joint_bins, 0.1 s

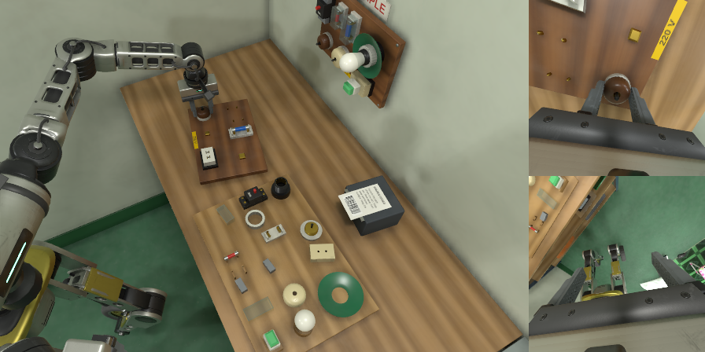R joints 149 44 -116 105 -47 98 -126, 352 -197 331, 0 0 -100, 0 -100 0, 110. L joints 57 98 -72 79 -83 77 -87, 295 629 42, 0 0 -100, -93 -37 0, 41. Torso joints 343. Base. Camera 576 -224 933, -6 57 -82, 100 9 -1

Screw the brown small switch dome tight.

128 128 128 128 128 128 128 255 127 128 129 128 128 128 87 89 128 128 128 128
